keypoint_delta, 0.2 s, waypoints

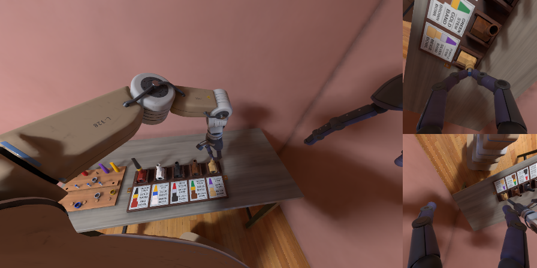R 294 204 160, 0 100 0, -94 0 34, 126, tips 0 -74 146, 0 74 147. L 54 535 377, 1 100 -1, -61 1 79, 3, tips 0 10 145, 0 -10 146. Base. Head 20 45. Camera 651, 0 71 70, 100 0 0

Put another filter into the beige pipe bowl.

R500500500i500500500 L500504500503500497498500504t500492497i500512495 B500500500
